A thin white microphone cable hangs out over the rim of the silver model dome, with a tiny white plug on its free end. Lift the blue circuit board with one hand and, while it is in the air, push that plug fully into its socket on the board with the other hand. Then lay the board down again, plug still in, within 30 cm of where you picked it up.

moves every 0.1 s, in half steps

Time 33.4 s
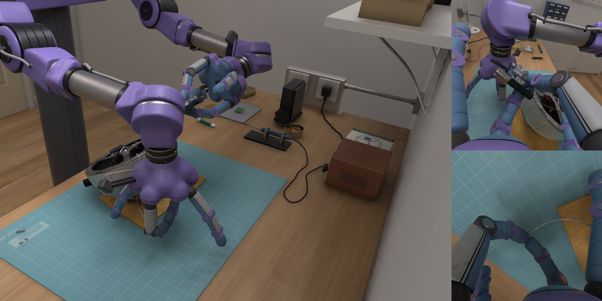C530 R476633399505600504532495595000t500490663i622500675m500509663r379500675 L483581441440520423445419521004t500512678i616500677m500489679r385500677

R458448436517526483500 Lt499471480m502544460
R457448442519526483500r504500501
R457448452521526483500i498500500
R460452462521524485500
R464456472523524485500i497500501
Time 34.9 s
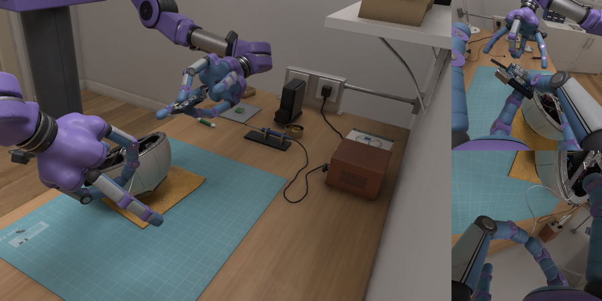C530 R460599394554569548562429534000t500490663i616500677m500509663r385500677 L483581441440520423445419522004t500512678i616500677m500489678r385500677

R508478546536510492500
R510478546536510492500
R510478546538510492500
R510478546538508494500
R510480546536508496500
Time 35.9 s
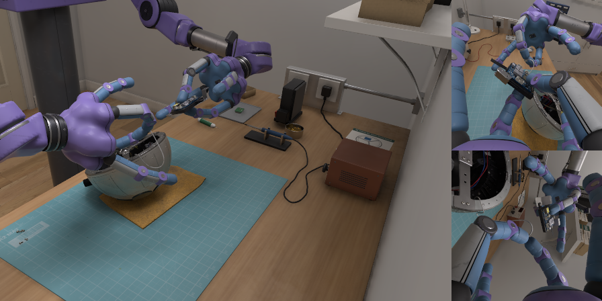C530 R466585419568524569556422472000t500490663i616500677m500509663r385500677 L483581441440520423445419522004t500512678i616500677m500489678r385500677

R512478535538504498500
R512478535538504498500
R514480531536504498500
R513482527534504498500
R513484525530504498500
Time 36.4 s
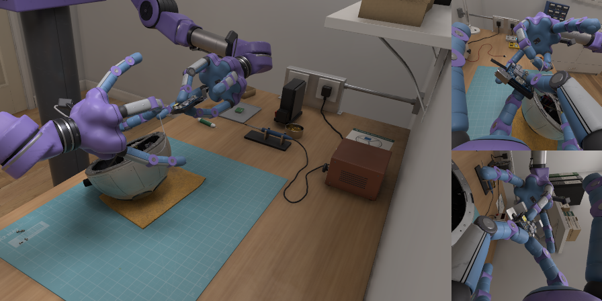C530 R469579428571500570554436445000t500490663i616500677m500509663r385500677 L483581441440520423445419521004t500512678i616500677m500489678r385500677

R511486521528502498500
R511488519524502499500
R513492517520502499500
R515494515516502499500
R521500513
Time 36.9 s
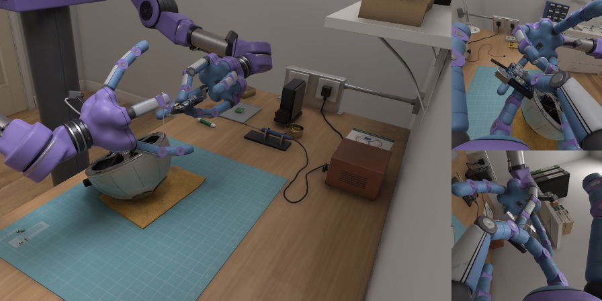C530 R473576433573485567552449432000t500490663i616500677m500509663r385500677 L483581441440520423445419521004t500512678i616500677m500489678r385500677

R519504509
R510504505500500498500
hold
hold
hold
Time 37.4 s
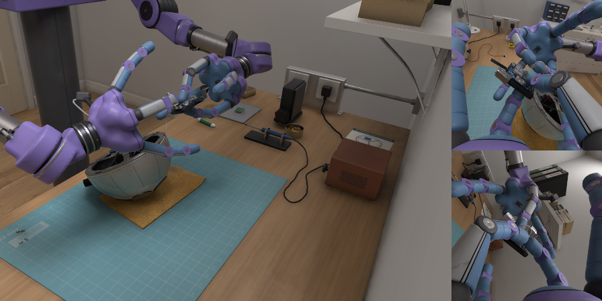C530 R475576434572484567552449431000t500490663i616500677m500509663r385500677 L483581441440520423445419521004t500512678i616500677m500489678r385500677

R502504498502498496500
R504508496506496492500
R506510496507496490500
R504508496505496488500
R504508498
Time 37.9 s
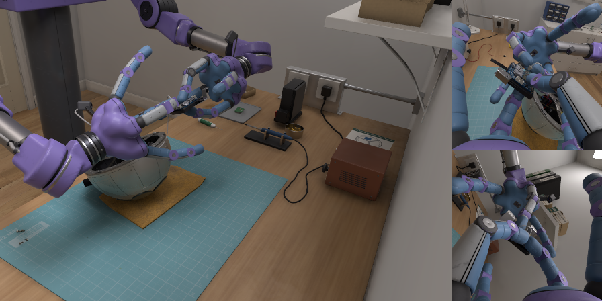C530 R476578433569476568550448431000t500490663i616500677m500509663r385500677 L483581441440520423445419521004t500512678i616500677m500489678r385500677

hold
R502502502
hold
R502502504
hold
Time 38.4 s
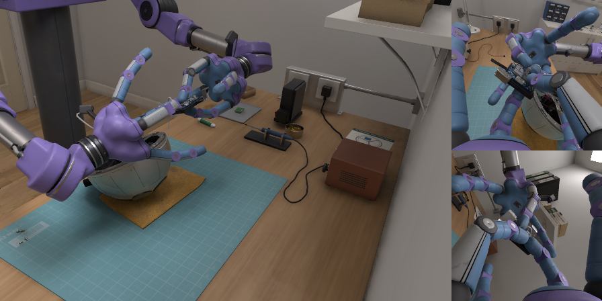C530 R477578433569475568550448431000t500490663i616500677m500509663r385500677 L483581441440520423445419521004t500512678i616500677m500489678r385500677

R500500504
R500500504
hold
R502502502502500500500
R502502502504498502500
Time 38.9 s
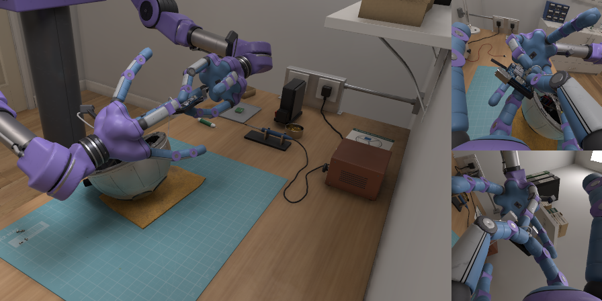C530 R477579434569475568550448431000t500490663i616500677m500509663r385500677 L483581441440520423445419521004t500512678i616500677m500489678r385500677

R502500500506498504500
R502500498508498504500
R502500498508498504500
R502500500504498504500
hold
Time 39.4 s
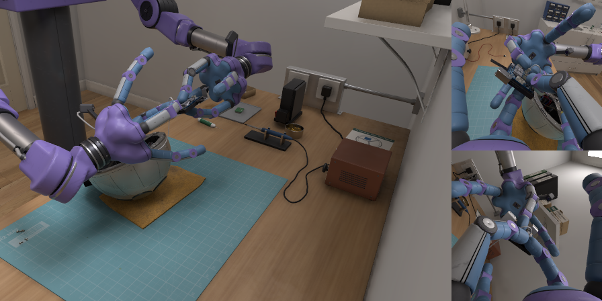C530 R477579434568473568553454429000t500490663i616500677m500509663r385500677 L483581441440520422445419521004t500513679i616500677m500489678r385500677

hold
R500502500
R500502498
hold
Lt499470478m503543461
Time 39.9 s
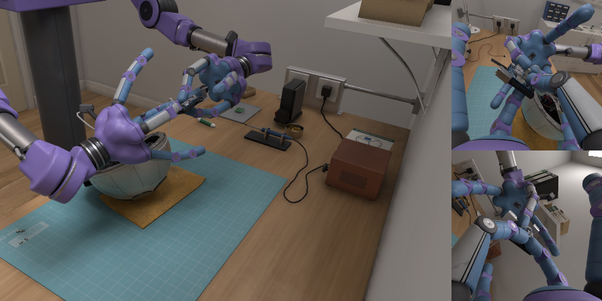C530 R477579433568473568553454429000t500490663i616500677m500509663r385500677 L483581441440520422445419521004t500513679i616500677m500489678r385500677

Lt499470478
hold
R500500500
hold
R500502500
R500504498
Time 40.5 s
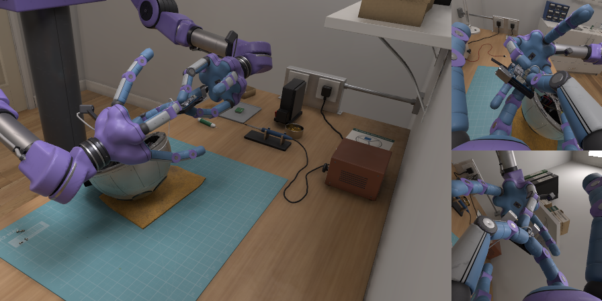C530 R477579433568473568553454429000t500490663i616500677m500509663r385500677 L483581441440520423445419521004t500513679i616500677m500489678r385500677

hold
hold
hold
R502502500
hold
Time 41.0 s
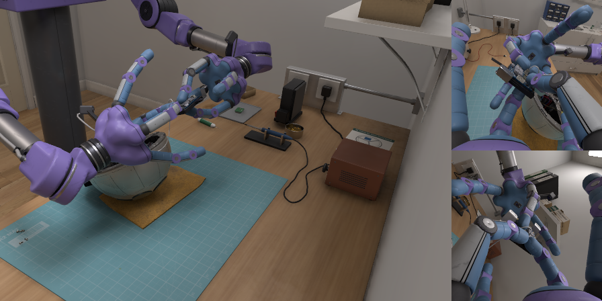C530 R477579433568473568553454429000t500490663i616500677m500509663r385500677 L483581441440520422445419521004t500513679i616500677m500489678r385500677

R502502500
hold
Lt499470478m501542462
hold
hold
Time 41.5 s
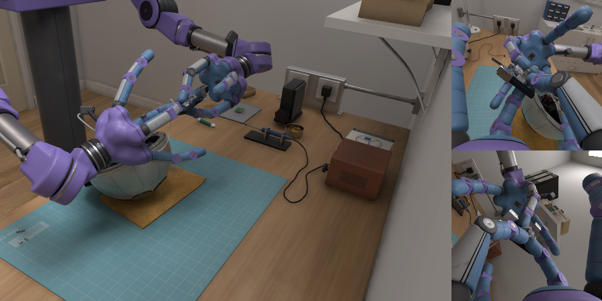C530 R477579433568473568553454429000t500490663i616500677m500509663r385500677 L483581441440520422445419521004t500513679i616500677m500489678r385500677

R500502498504498498500
R500504498506496496500
R502504498506494494500
R502504500506496496500
R502502500504498498500
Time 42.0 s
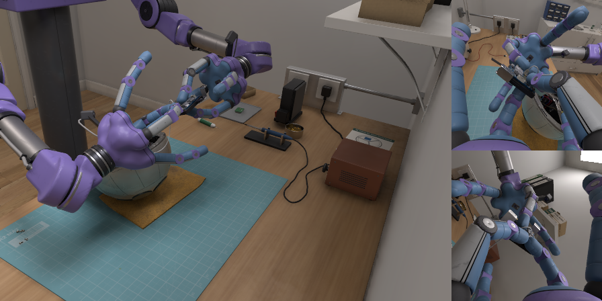C530 R477580433565468569554455428000t500490663i616500677m500509663r385500677 L483581441440520422445419521004t500513679i616500677m500490678r385500677

hold
hold
hold
R498498500496502502500
R496494502492504506500
R494494502492506506500
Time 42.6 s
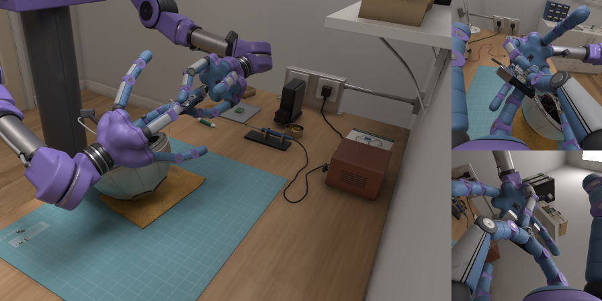C530 R477579433566470569554454429000t500490663i616500677m500509663r385500677 L483581441440520422445419521004t500513679i616500677m500490678r385500677

R496494502m498494496 Lt499469478m501542464
R498496502498502502500
hold
hold
hold
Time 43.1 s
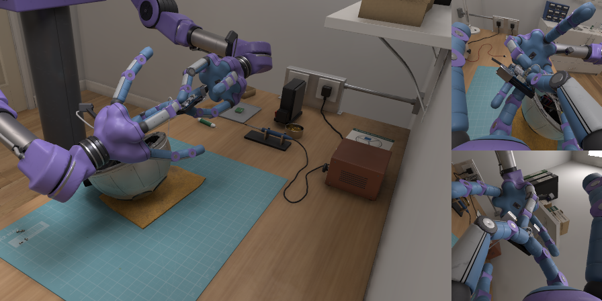C530 R477578434568473568553454429000t500490663i616500677m500509663r385500677 L483581441440520423445419521004t500513679i616500677m500490678r385500677

R498496500498500498500
R496494500498500496500
R498498498494502494500t500506495m499493495
R502506498492502492500
R504506498
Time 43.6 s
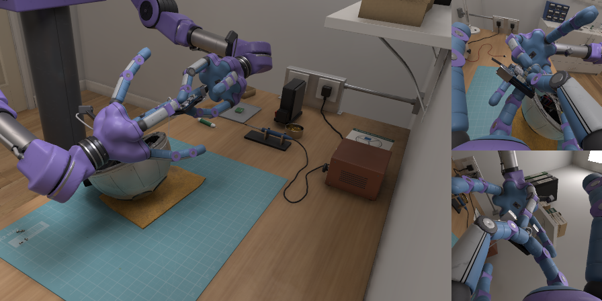C530 R476578433568473569550448431000t500490663i616500677m500509663r385500677 L483581441440520423445419521004t500513679i616500677m500490678r385500677

R504506498498500498500
R502502500
hold
R500502504502500502500
hold
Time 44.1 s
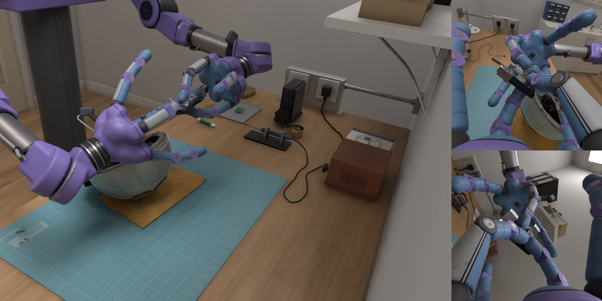C530 R477579433568473569550449430000t500490663i616500677m500509663r385500677 L483581441440520423445419521004t500513679i616500677m500490678r385500677

R502502502504498502500 Lt499469477m501541465
R502502498506498500500
R502502498504498500500
hold
hold
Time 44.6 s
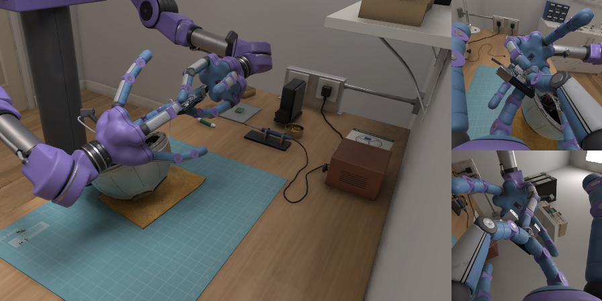C530 R477579433567472569551451430000t500490663i616500677m500509663r385500677 L483581441440520423445419521004t500513679i616500677m500490678r385500677

hold
R500502498t500507494m499491493
R500502498502500502500m499490493
R502504498t500508494
R502504500502498500500
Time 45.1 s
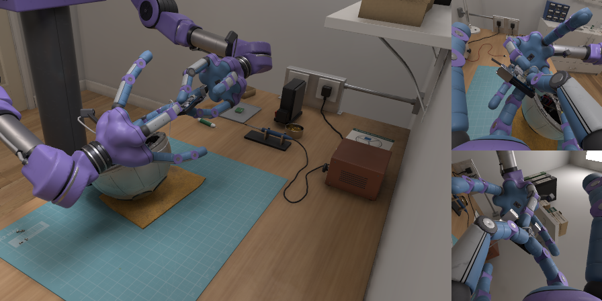C530 R477580433567471569552452429000t500490663i616500677m500509664r385500677 L483581441440520422445419521004t500513679i616500677m500490678r385500677

R502504500502498500500
hold
R500502498
R500502498500500502500
hold
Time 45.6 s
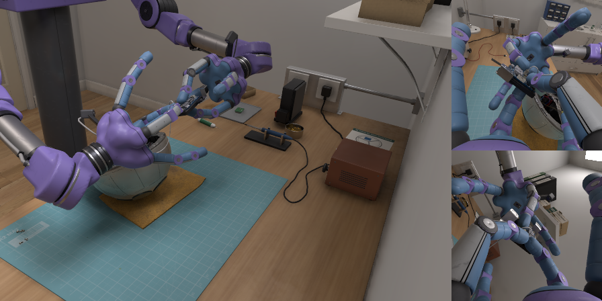C530 R477580433567471569553453429000t500491663i616500677m500509664r385500677 L483581441440521422445419521004t500513679i616500677m500490678r385500677

R500502500500500500500
Lt499468476
hold
R498502498
hold
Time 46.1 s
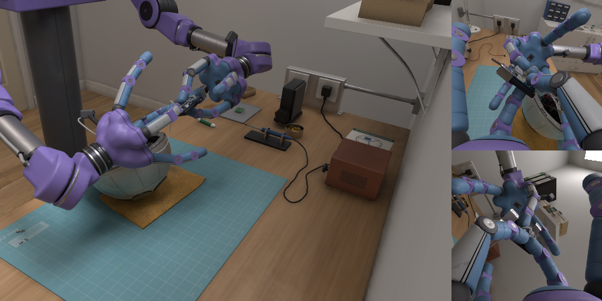C530 R477580433567471569553453429000t500491663i616500677m500509664r385500677 L483581441440521422445419521004t500513679i616500677m500489678r385500677

R498502498500500498500
Lt499468476m502540466
R500502498
hold
hold
hold
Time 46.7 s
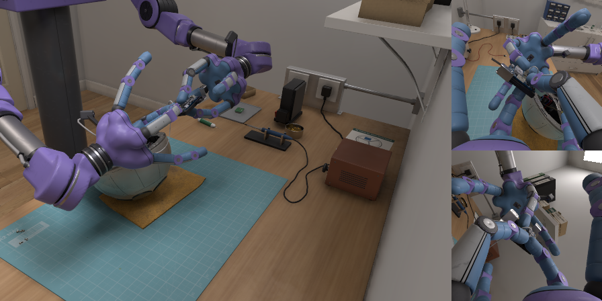C530 R477580433566470569552453429000t500491663i616500677m500509664r385500677 L483581441440521422445419521004t500513679i616500677m500489678r385500677

R502504498
hold
R502506498
hold
hold
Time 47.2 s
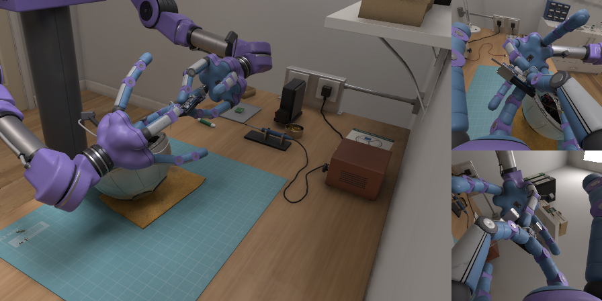C530 R477580433566470569552453429000t500491663i616500677m500509664r385500677 L483581441440521422445419521004t500513679i616500677m500489678r385500677

R500504500
hold
hold
R500502500502500502500
R500500502
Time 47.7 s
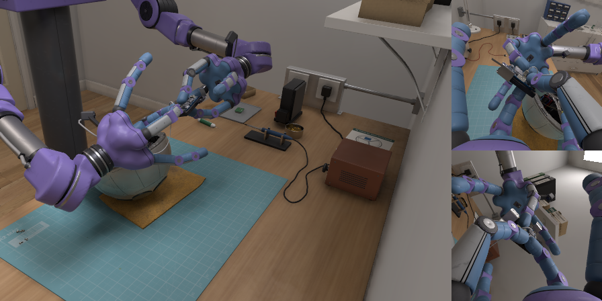C530 R477580433566470569552453429000t500491663i616500677m500509664r385500677 L483581441440521422445419521004t500513679i616500677m500489678r385500677

R500500502500498502500 L500498502496500504500
R502500502500494504500 L500500504494500508500
R504500502500492506500 L500502506493498510500
R502500504498492506500t500507494m500489491 L500502506493498512500t499467475m501539467
R502500504498492506500 L500504506491498515500
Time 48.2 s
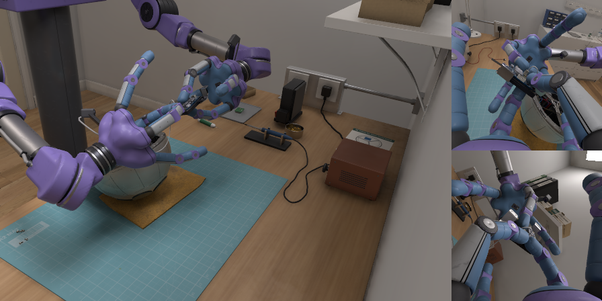C530 R478580434564472572558456431000t500491663i616500677m500509664r385500677 L483581442440513421450417524004t500513679i616500677m500489678r385500677

R504500504500492506500 L500504506491498515500
R504500504500492506500 L500504506493496512500
R502500504500492504500 L500502506493496512500
R502498504500492504500 L500502504493498510500
R502500504 L500502504494500508500
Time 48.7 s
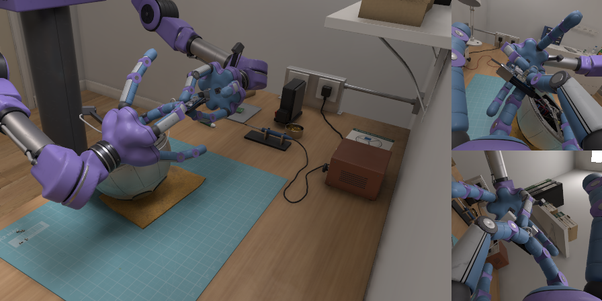C530 R478579435560475576564459436000t500491663i616500677m500509664r385500677 L484582443442501419459413528004t500513679i616500677m500489678r385500677

hold
hold
L500498500
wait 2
R502502500498500500500
R502502500496500498500
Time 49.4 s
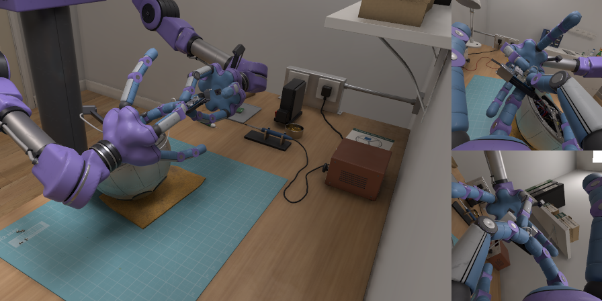C530 R478579435560475577565459436000t500491663i616500677m500509664r385500677 L484582443442500419460413529004t500513679i616500677m500489678r385500677

R502504500 Lt499467475m502539468
R502504500496500498500
R502504500496500496500
R500504498496500496500
R500504500
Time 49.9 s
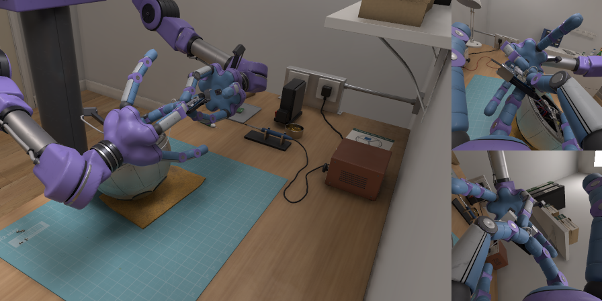C530 R479580435559476577564455438000t500491663i616500677m500509664r385500677 L484583443442500419460413528004t500513679i616500677m500489678r385500677

R500504500
hold
hold
R500500502502500502500
R498496502502500504500
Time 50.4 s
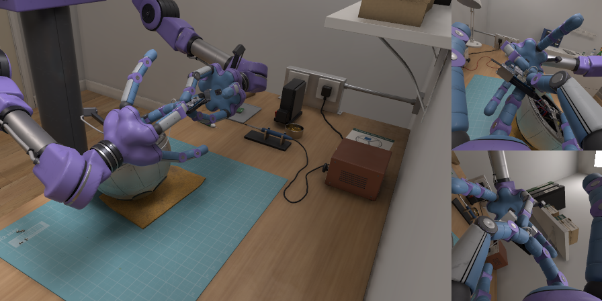C530 R479580435559476577564455438000t500491663i616500677m500509664r385500677 L484582443442500418460413528004t500513679i616500677m500489678r385500677

R498496502502500504500
R498494502500502504500
hold
hold
hold
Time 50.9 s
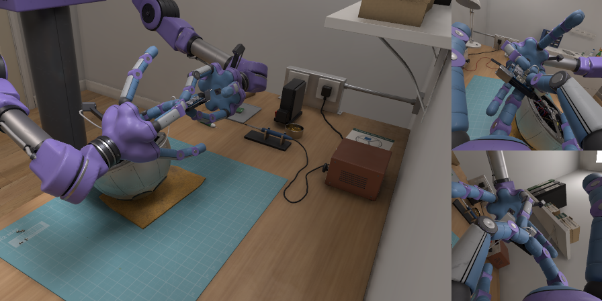C530 R478579435560478577565457437000t500491663i616500677m500509664r385500677 L484582443442499419460413529004t500512679i616500677m500489678r385500677

R500498500502500500500
R498496502502500502500
hold
hold
hold
R500498500
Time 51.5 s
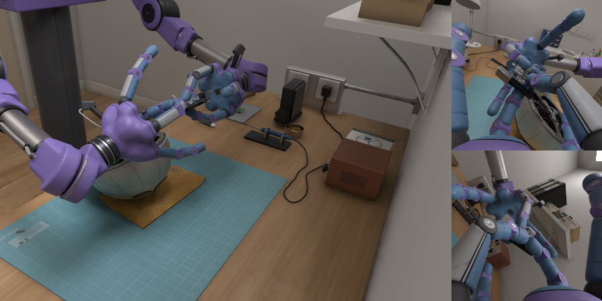C530 R478578436560477576565458436000t500491663i616500677m500509664r385500677 L484582443442499419460413529004t500512678i616500677m500489678r385500677

R500498500498500502500
R500498500
hold
hold
R498494502498502500500
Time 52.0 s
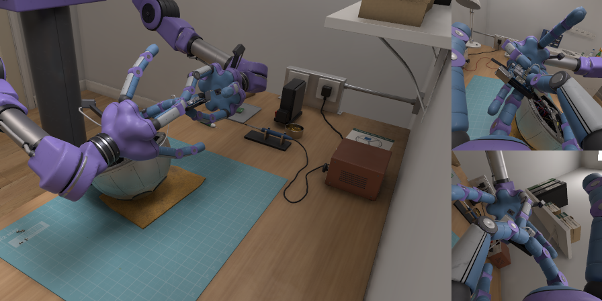C530 R478578436561479577565458437000t500491663i616500677m500509664r385500677 L484582443442499419460413529004t500512678i616500677m500489678r385500677

R494486502496502502500
R490478505494502502500
R490474507492504502500
R490476507492504500500
R492484504494502500500
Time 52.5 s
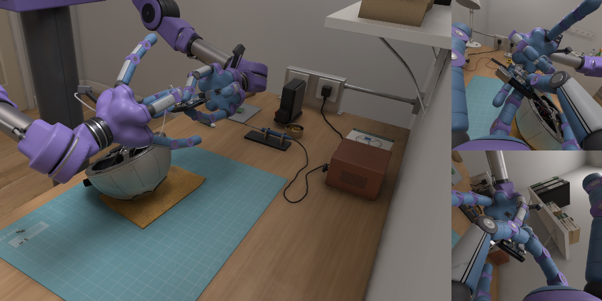C530 R476573437563484576564456437000t500491663i616500677m500509664r385500677 L484582443442499419460413529004t500512678i616500677m500489678r385500677

R498500500496502500500
R504512498496502498500
R508520496496502500500
R510520493496502502500
R508518494
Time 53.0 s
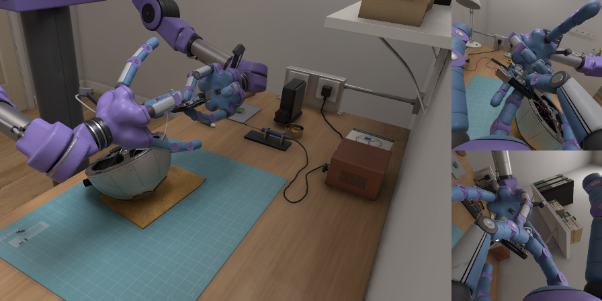C530 R477576436565488575563453438000t500491663i616500677m500509664r385500677 L484582443442499419460413529004t500512678i616500677m500489678r385500677

R506516496
R504512498
R502506498
R502502500
R502502502
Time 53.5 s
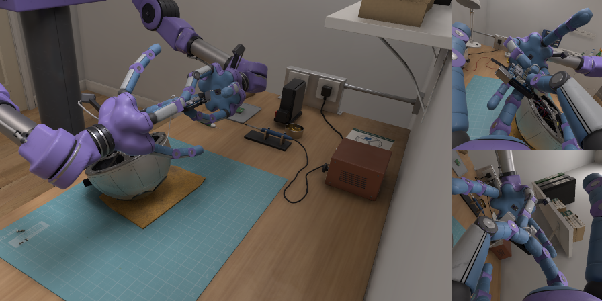C530 R478578436565488575563453438000t500491663i616500677m500509664r385500677 L484582443442499419460413529004t500512678i616500677m500489678r385500677

R500502502502500500500
R500502502504498502500
R502504500510496499500
R502504498512494497500
R502506498510496497500
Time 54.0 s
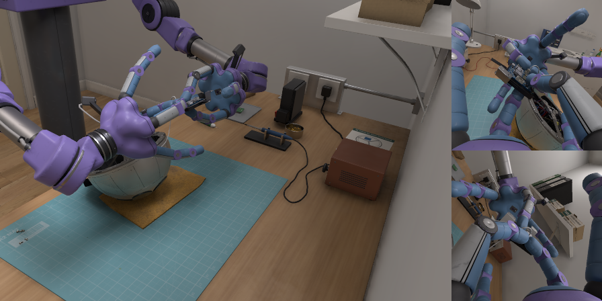C530 R478579436563483576565457437000t500491663i616500677m500509664r385500677 L484582443442500419460413529004t500512678i616500677m500488678r385500677

R502504498506498498500
hold
L500498500
hold
hold
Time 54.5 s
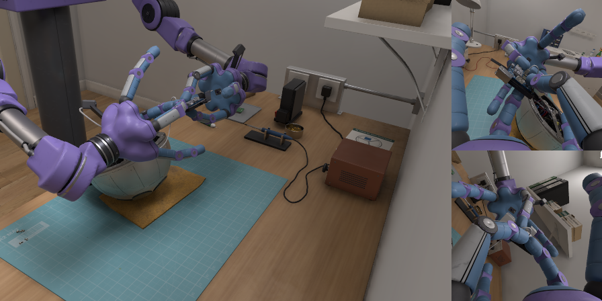C530 R478579435562480576565458436000t500491663i616500677m500509664r385500677 L484582443442500419460413529004t500512678i616500677m500488678r385500677

R500500500500500502500
R498498502498500504500t500505496m500491494
Rt500502499m500497498
Rt500499500m500501500
Rt500497500m500504500
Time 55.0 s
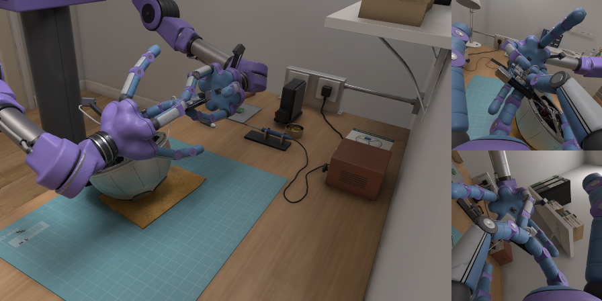C530 R478579436562482576565459437000t500490663i616500677m501509664r385500677 L484582443442500419460413529004t500512678i616500677m500488678r385500677

R500500500
hold
Ri504500498m499502500r496500498
R500498500
R500496500
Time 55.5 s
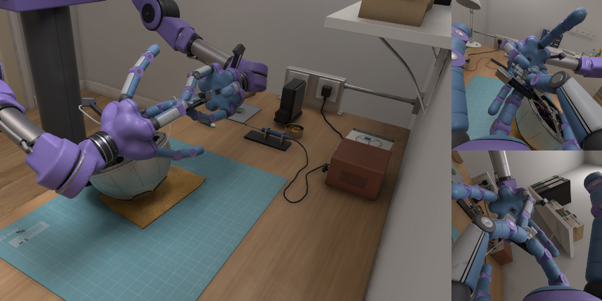C530 R478578436562482576565459437005t500488663i618500676m501512663r382500675 L484582443442499419460413529004t500512678i616500677m500488678r385500677

Rm499502501
Rm500501501
Rt500506500i527500482m500495500r473500483
hold
Rt500506499m500494499r480500486
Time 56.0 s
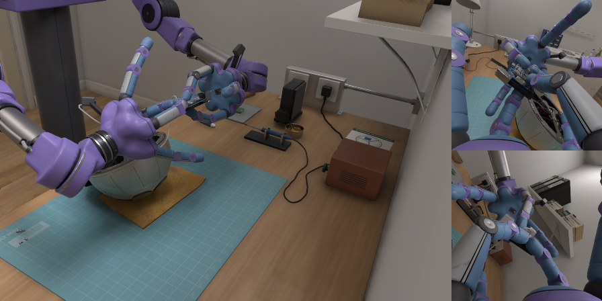C530 R478578436562482576565459437000t500492664i640500663m500510664r360500663 L484582443442499419460413529004t500512678i616500677m500488678r385500677

Rt500500499m500496500 Lm500540467
Rt500503497i501500500m500495496r499500499
Rt500506495i493500506m500492493r504500503
Rt500508493m500489490r508500506
Ri490500508r508500506
